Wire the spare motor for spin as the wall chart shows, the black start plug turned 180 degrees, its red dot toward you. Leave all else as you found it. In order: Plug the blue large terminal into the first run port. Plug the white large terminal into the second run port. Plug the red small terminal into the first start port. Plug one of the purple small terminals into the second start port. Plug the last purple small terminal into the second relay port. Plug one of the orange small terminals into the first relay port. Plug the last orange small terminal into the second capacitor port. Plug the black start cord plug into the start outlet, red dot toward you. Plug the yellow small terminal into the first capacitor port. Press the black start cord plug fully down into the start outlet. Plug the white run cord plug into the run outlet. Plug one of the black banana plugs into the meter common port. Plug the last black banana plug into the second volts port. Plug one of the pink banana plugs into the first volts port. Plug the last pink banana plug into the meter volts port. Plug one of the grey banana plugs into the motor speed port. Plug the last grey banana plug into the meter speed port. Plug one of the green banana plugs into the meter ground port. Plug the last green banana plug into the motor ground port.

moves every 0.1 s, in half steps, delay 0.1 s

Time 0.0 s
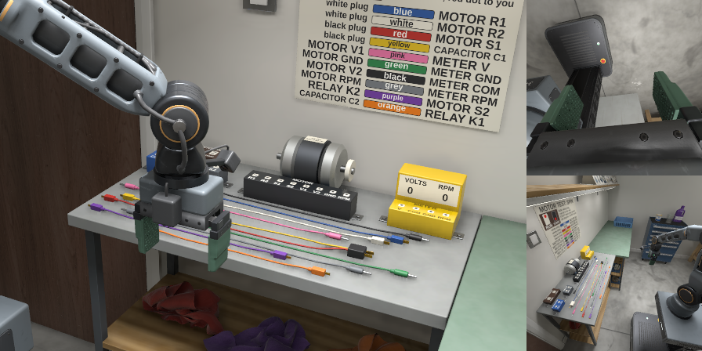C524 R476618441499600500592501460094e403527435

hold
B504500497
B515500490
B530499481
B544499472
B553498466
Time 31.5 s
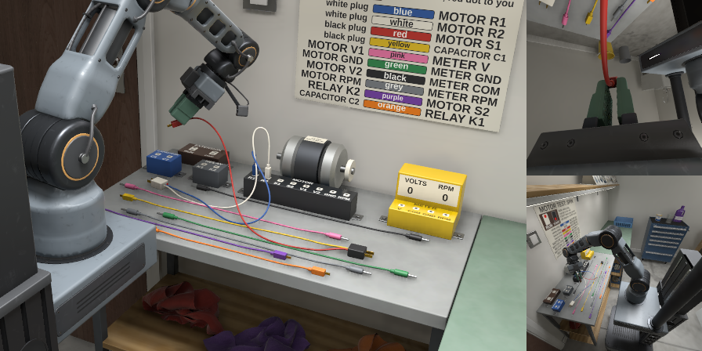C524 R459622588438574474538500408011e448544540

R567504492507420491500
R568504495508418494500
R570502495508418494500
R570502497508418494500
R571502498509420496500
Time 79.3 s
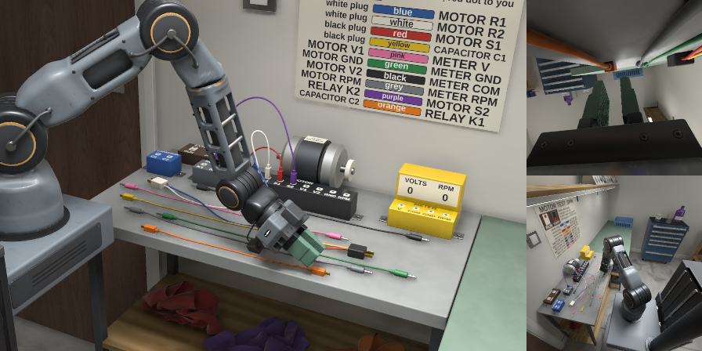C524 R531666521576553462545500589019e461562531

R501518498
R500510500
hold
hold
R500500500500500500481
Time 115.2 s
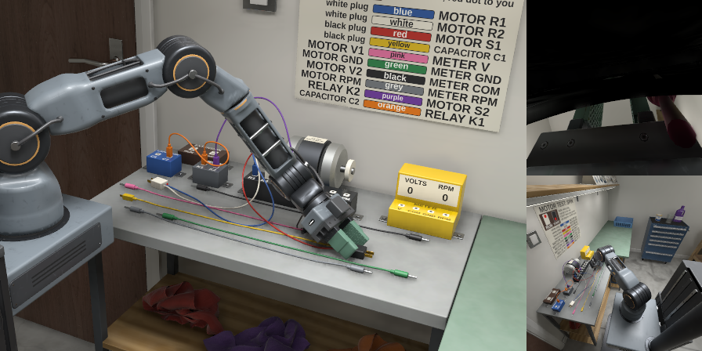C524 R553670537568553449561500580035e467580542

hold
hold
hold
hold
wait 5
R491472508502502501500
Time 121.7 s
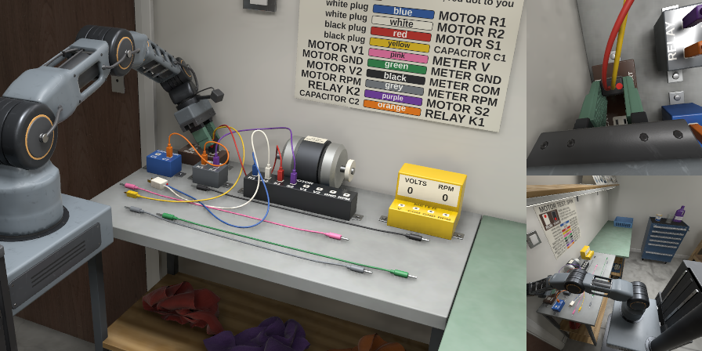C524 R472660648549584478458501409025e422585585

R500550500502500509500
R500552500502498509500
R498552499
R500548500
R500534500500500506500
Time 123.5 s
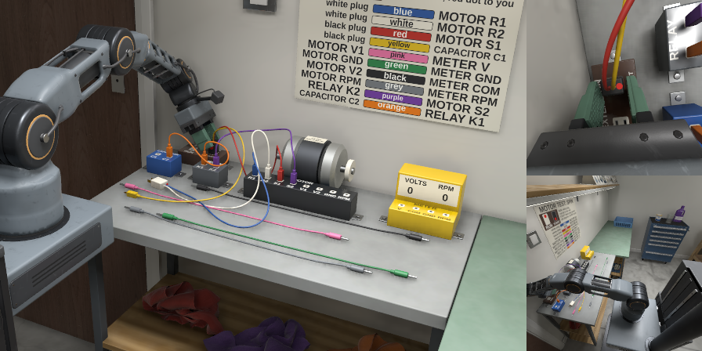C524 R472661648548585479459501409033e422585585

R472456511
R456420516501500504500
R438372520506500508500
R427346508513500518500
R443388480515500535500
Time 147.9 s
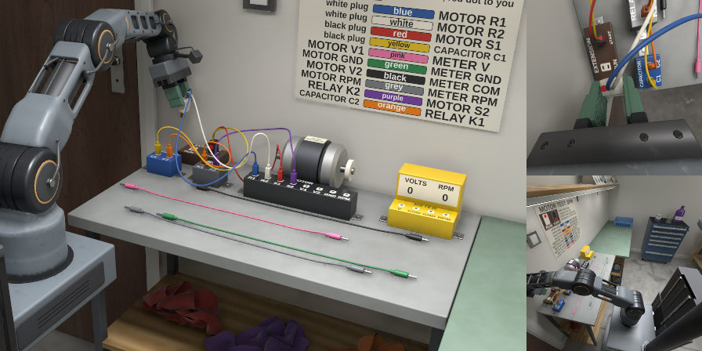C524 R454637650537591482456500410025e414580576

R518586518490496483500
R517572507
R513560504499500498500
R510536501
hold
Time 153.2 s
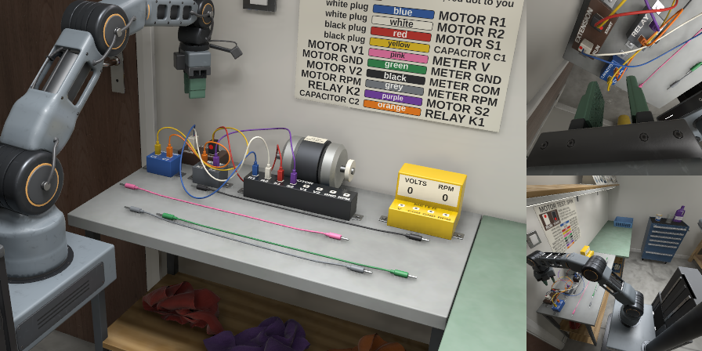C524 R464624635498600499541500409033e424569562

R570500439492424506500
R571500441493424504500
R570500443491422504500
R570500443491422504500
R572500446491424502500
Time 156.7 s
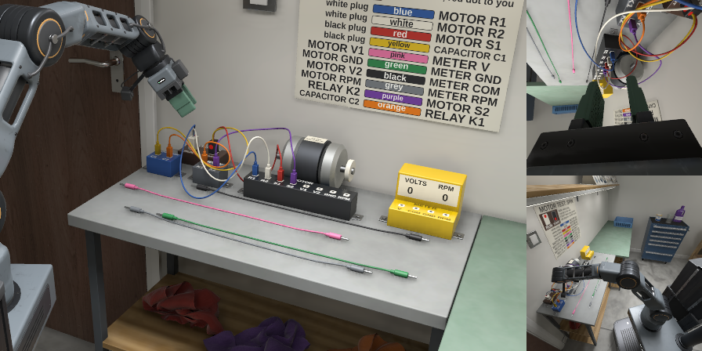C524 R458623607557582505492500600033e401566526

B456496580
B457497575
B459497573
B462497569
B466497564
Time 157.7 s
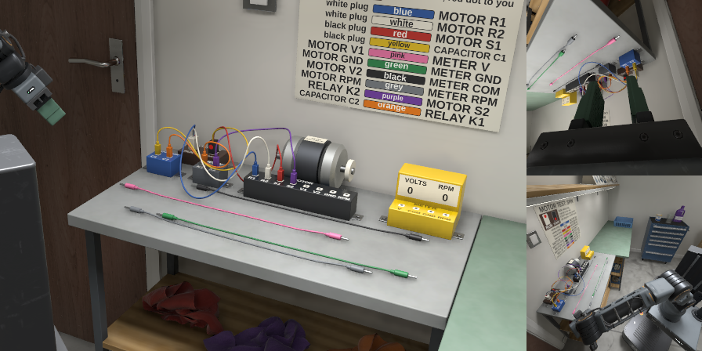C524 R391623587548582532444500583033e380566489

R502500501 B491499515
R504500501500502500500
B498499498
B495499488
B490499475
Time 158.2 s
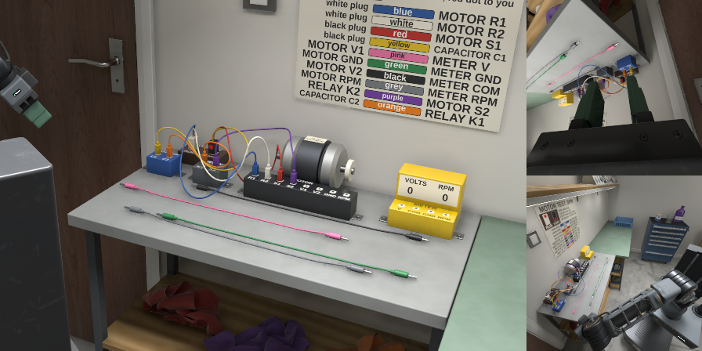C524 R387623584547582534441500581033e380566485

R502500499 B485500462
B481500451
R504500499 B478500441
B475501433
B472502424
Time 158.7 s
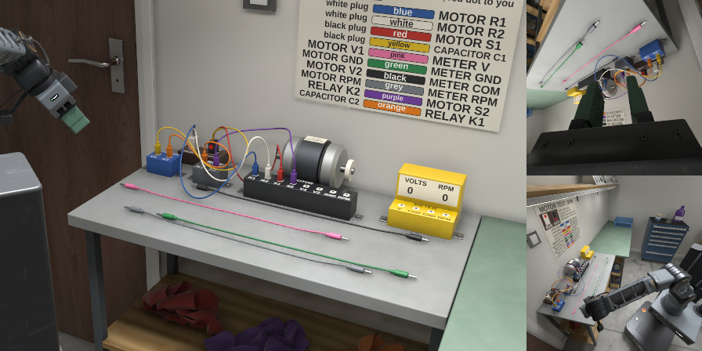C524 R413623577551582527452500588033e393566480

B469502418
B468502414
R500498500 B467503412
B466503410
R502500499 B466503412
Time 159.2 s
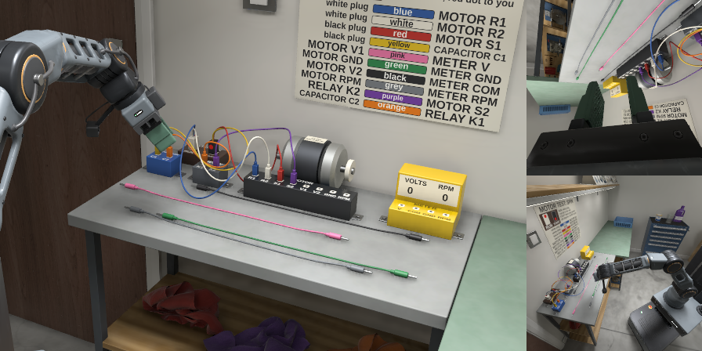C524 R468623549557582511481500598033e422566461

B467503416
B469503420
B471503425
R498500501 B473503433
B476502441
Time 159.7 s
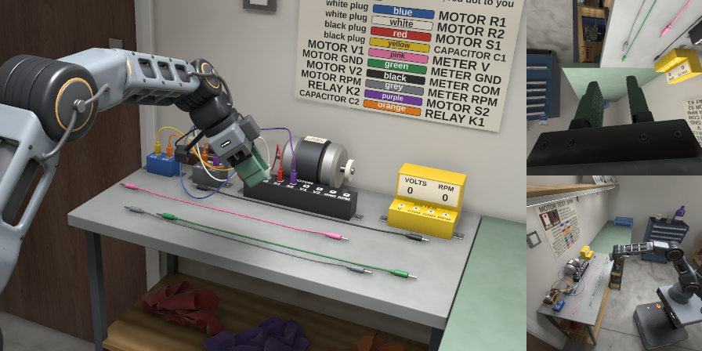C524 R506623514557582496508500600033e437566444

B479502451
B483502461
R498500501 B488502471
B493501483
R496500505
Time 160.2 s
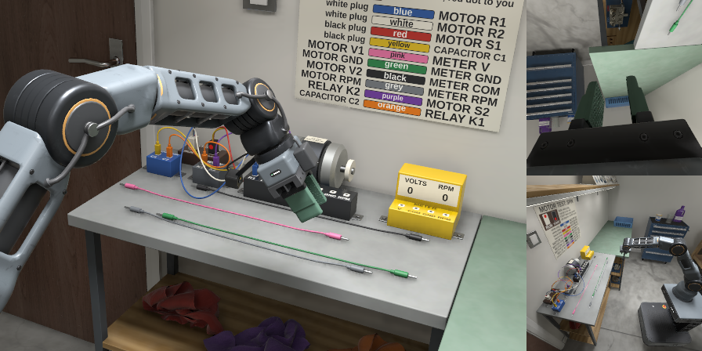C524 R526623485556582486525500597033e445566428

B503501499
B512501498
B523501493
B533501489
B541500485
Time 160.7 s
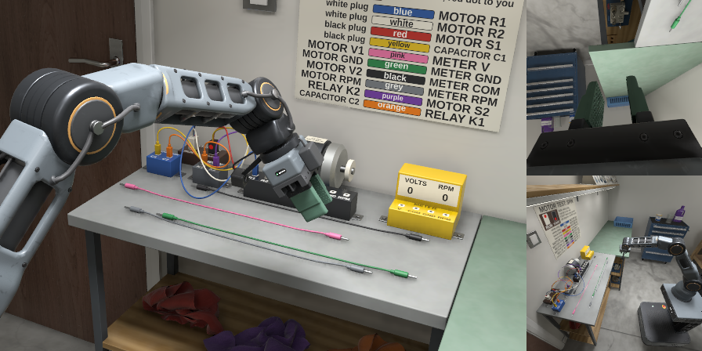C524 R528623488556582485526500597033e447566432

B549500482
B556500481
B561499481
R502500501 B565499479
B568499479
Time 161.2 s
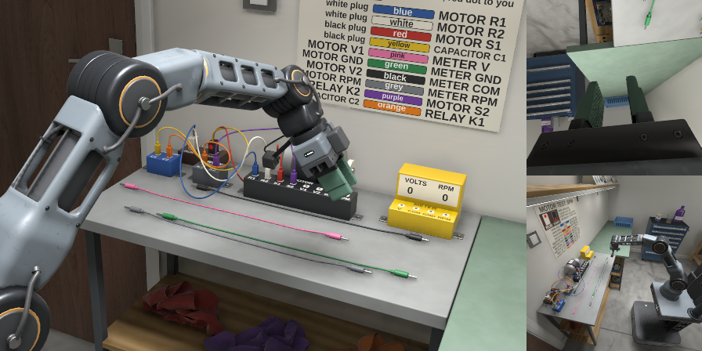C524 R543623510555582482532500595033e461566462

B570499480
B569498478
B567498479
B564498482
R498500499 B560499485
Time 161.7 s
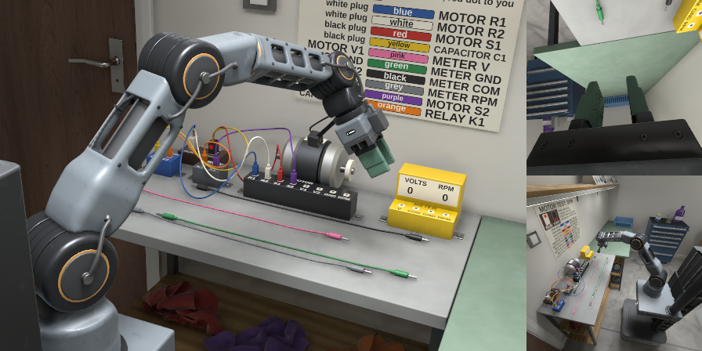C524 R562623532553582478538500592033e474566487

B554499486
B547499487
B538499489
B529499493
B519499497
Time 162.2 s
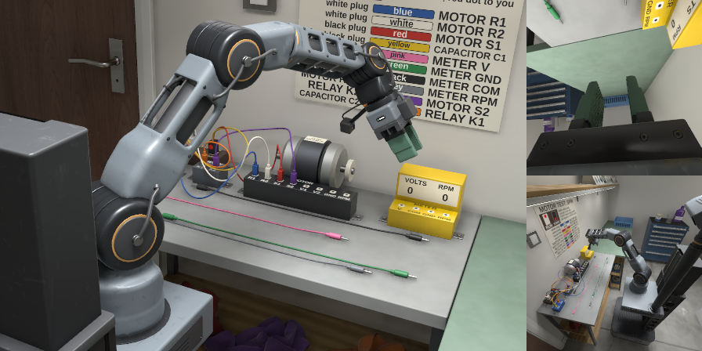C524 R578623551552582475543500590033e488566509

B509499499
hold
hold
hold
hold
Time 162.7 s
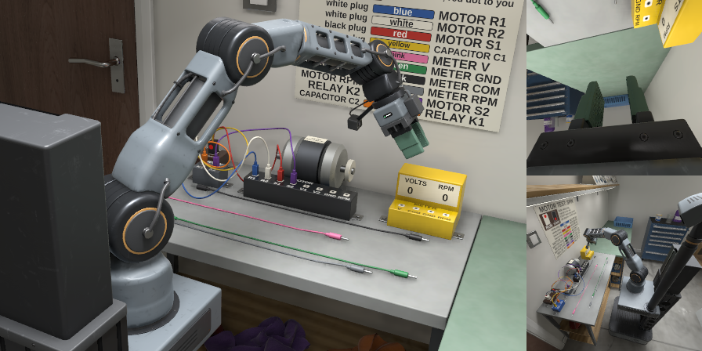C524 R580623554552582475544500590033e490566514

hold
R489524503495490490490 B500500500
R477550508492478479500
R466560511490468470500
R461560512489466466500
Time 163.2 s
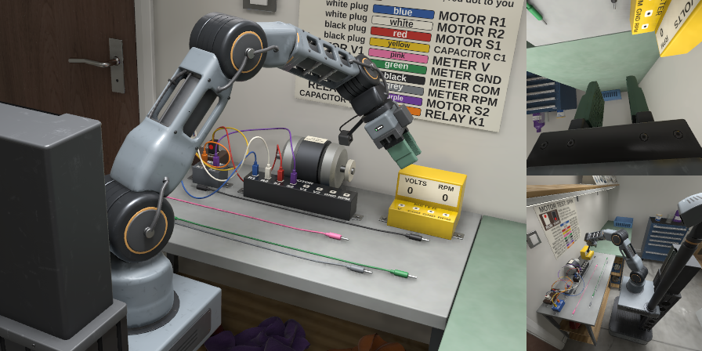C524 R577630555563575477534500594033e488564513

R461568512492468469500
R468576511495472474500
R486590506498478479500
R501598504498484485500
R516584503500490492500
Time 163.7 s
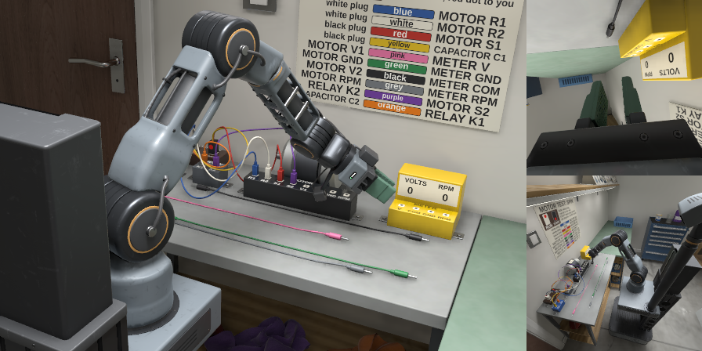C524 R570651557583555493509500600023e485564516

R523556500
R515526498
R504508499
hold
hold
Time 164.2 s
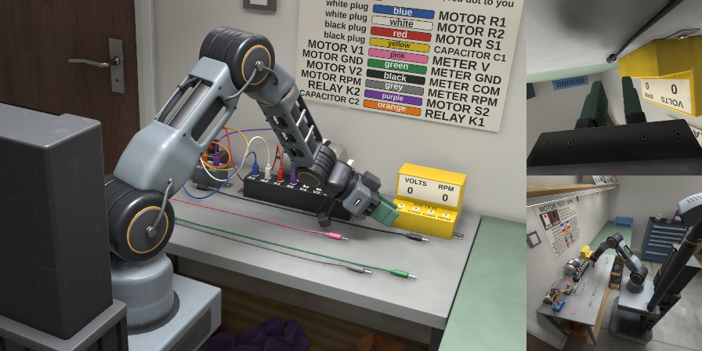C524 R573661557585553495506500600023e491571521

R525506499
R551514498
R561520497498502499500
R555522497
R536526498
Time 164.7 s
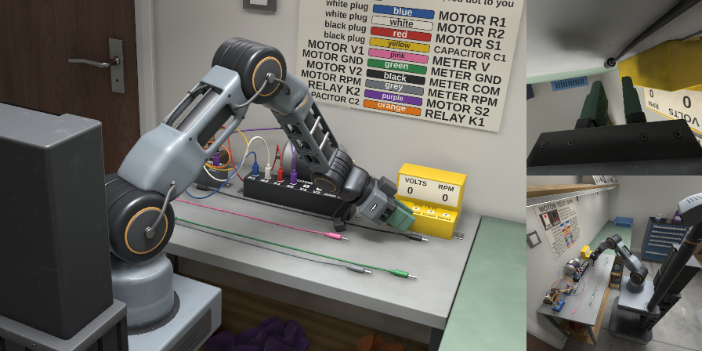C524 R583664557585553494507500600023e496576521

R517528499
R504524501
R500516500
R500510500
hold
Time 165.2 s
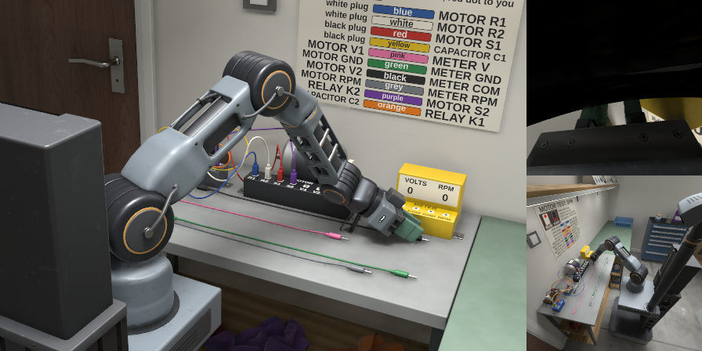C524 R587670557585553494507500600023e500582523

hold
R500504500500500500477
hold
hold
hold
hold
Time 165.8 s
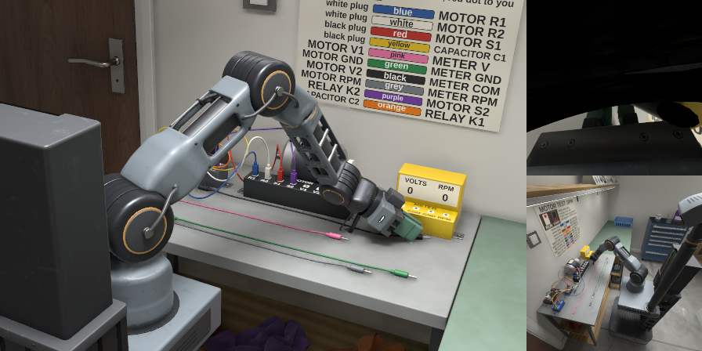C524 R587670557585552494507500600011e500582523

hold
hold
hold
R491478487500506506500
R482450474501512511500
R475422457504522516500
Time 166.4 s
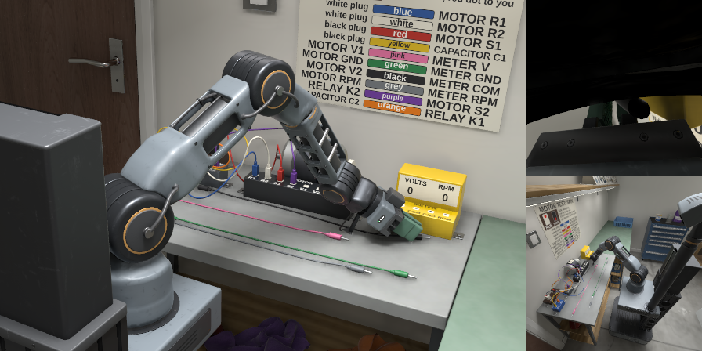C524 R586669556584554493508500600011e500580522

R470414446504530522500
R467414434506536529500
R466420430510540532500
R463420425513542533500
R464418423515544534500
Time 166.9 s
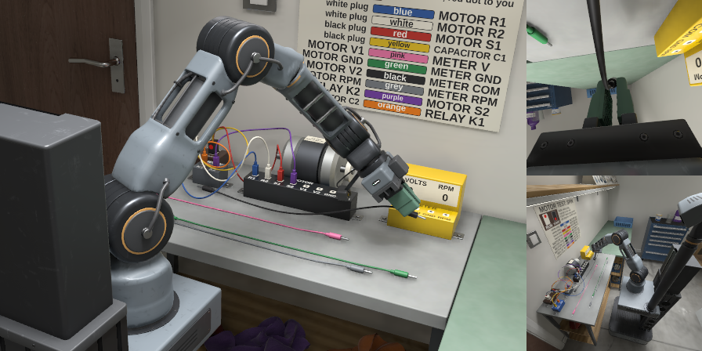C524 R578648541566571476535499594011e490564511

R469418418519546535500
R480422417522546533500
R496428422521542529500
R508436427521538523500
R520444431521534521500
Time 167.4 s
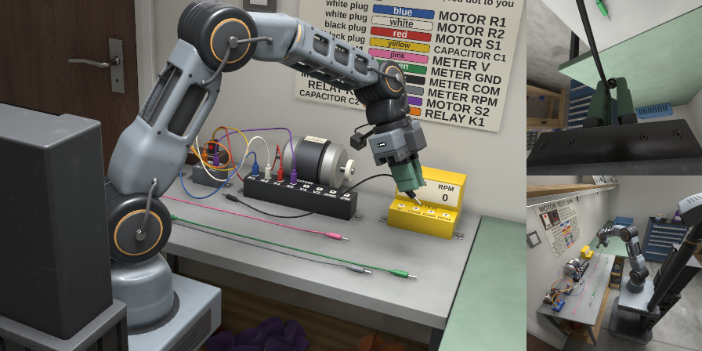C524 R572627520532590471569499572011e484556498

R526450432520530518500
R529460444517526513500
R524470459512520508500
R514486479507510504500
R504496493
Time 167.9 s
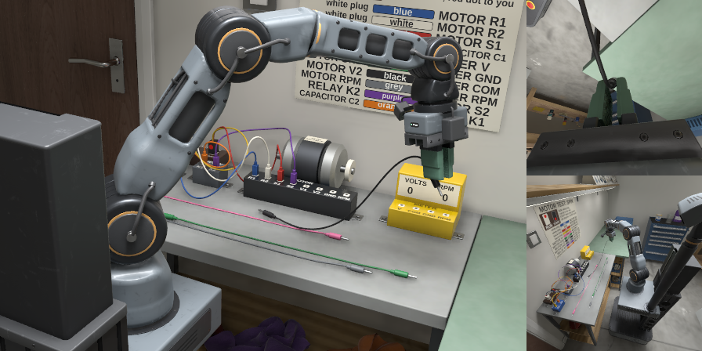C524 R578615505512598481585500552011e491558492

hold
hold
hold
hold
R500502521509512505500
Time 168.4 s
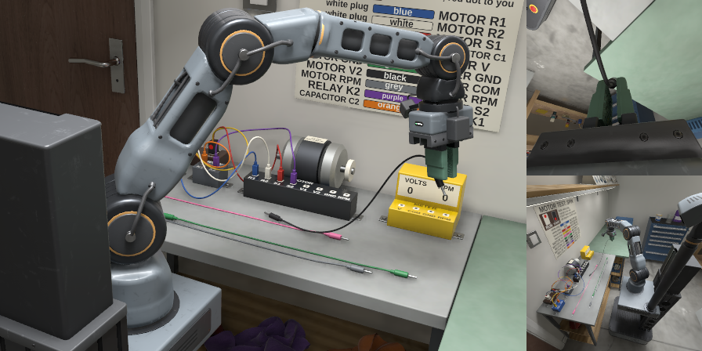C524 R578614504511598482586500551011e491558491

R502510542520528510500
R501528567532542513500
R501540584540552514500
R500542594545558511500
R501540598548558506500
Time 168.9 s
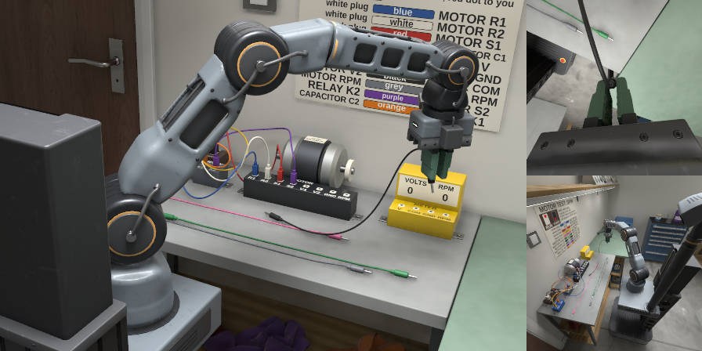C524 R579620519499600505598500519011e497563494

R500544600550558500500
R500552600549558495500
R502570594544554492500
R504584587536546490500
R513588577521530492500
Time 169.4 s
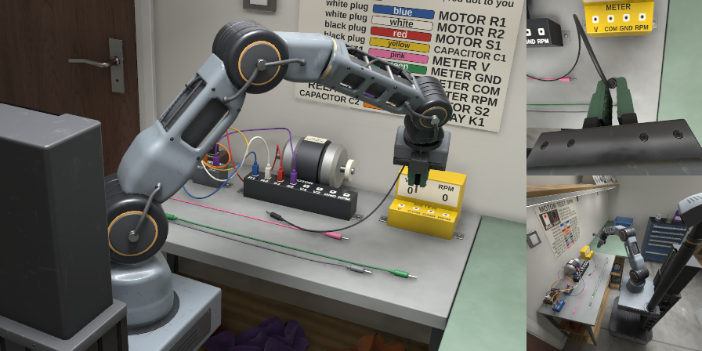C524 R579636545514589543595500468011e497563496

R523582571510514495500
R528560568
R527536564
R525514557501500498500
R522506548
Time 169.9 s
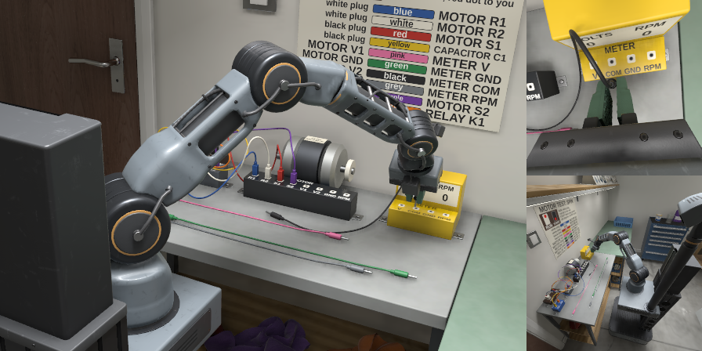C524 R585652564521585547591500459011e504573506

R513502529
hold
hold
hold
hold
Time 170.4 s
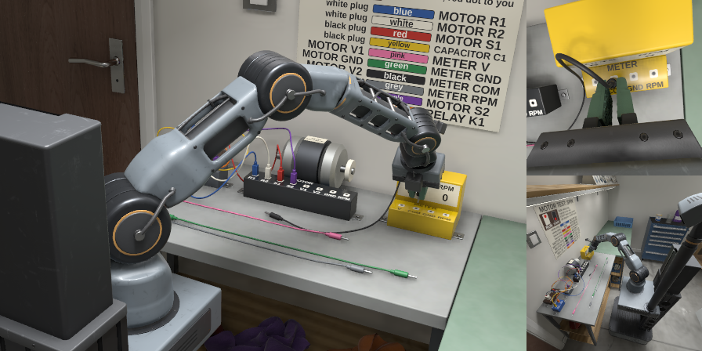C524 R588652569522585548591500459011e507578509

hold
hold
hold
R499510502
R498518501
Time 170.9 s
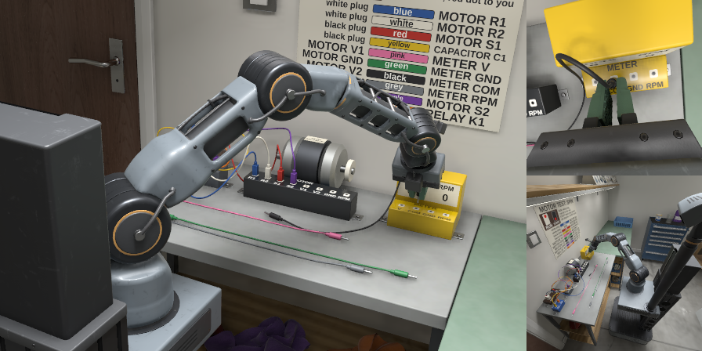C524 R588652569522585548591500459011e507578509

R498516501
hold
hold
hold
hold
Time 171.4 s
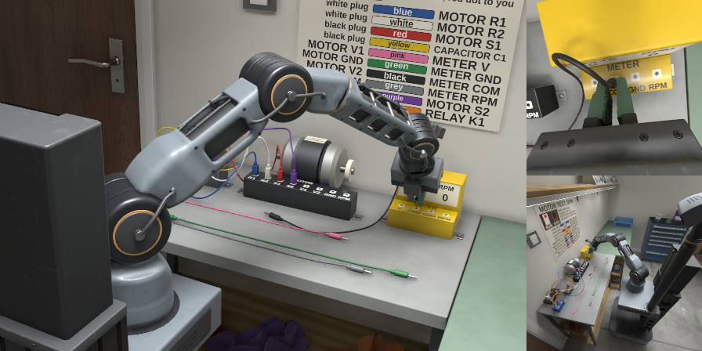C524 R587655569522585548591500459011e507579510

R500506500
R500510500
R499512502
R500508500
R500508500
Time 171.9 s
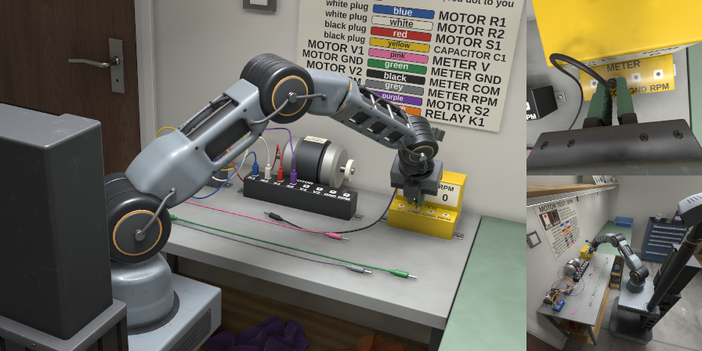C524 R587657569522585548591500459011e508580510

hold
hold
R500508500
R500514500
R500520500
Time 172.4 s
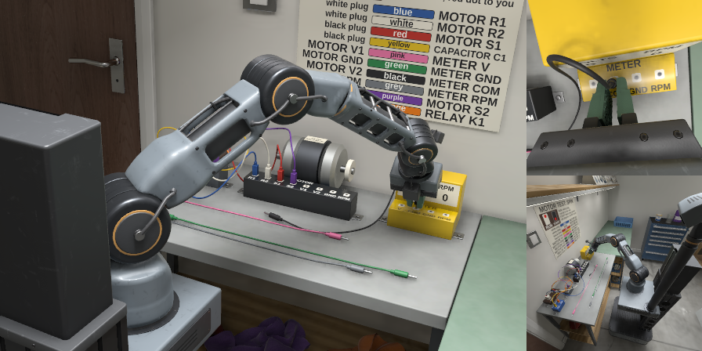C524 R587658569522585548591500459011e508580510

R500522500
R500524500
R500530500
R500530500
R500538500
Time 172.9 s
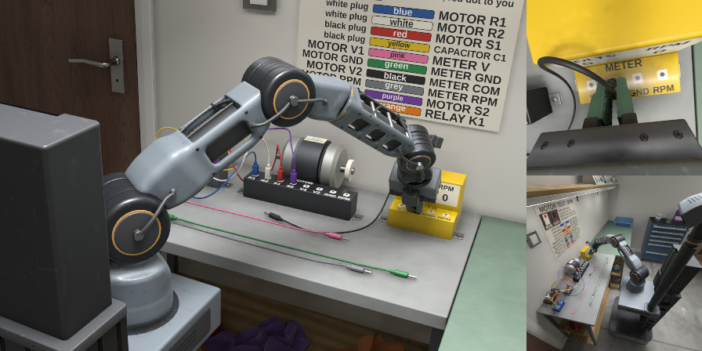C524 R587660569523584549591499459011e508581510

hold
R500536500
R500524500
R500512500
R500504500
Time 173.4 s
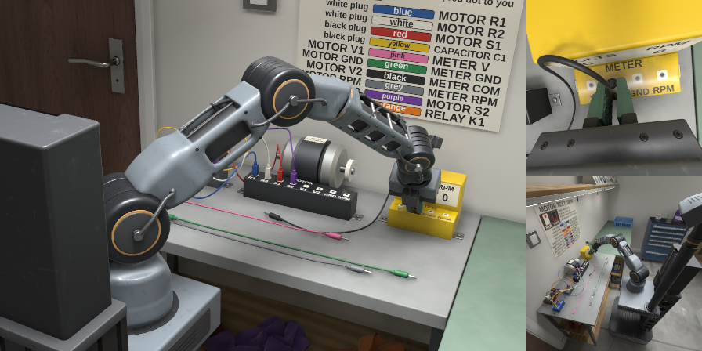C524 R587660569523584550591499459011e508581510

R500498500
R500496500
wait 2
R500496500500500500510
R500496500500500500508
hold
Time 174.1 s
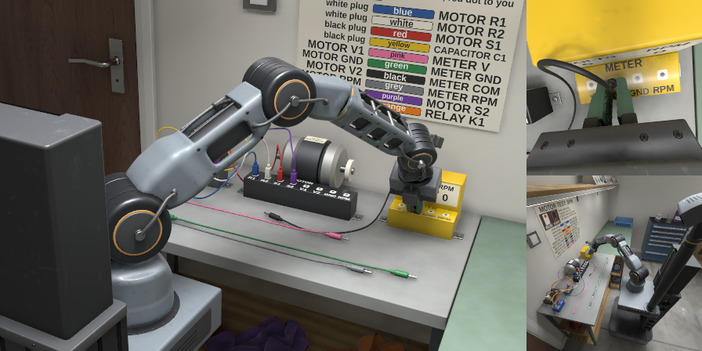C524 R587660569521585548591500459011e508581511

hold
hold
hold
R496488491
R489464474
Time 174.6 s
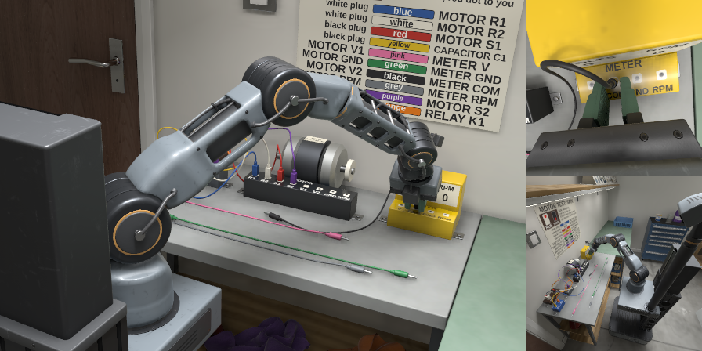C524 R587660569522585548591500459019e508581511

R483432460495500503500
R476410452488500507500
R470410454476508512500
R458430465465520519500
R449460483460536524500
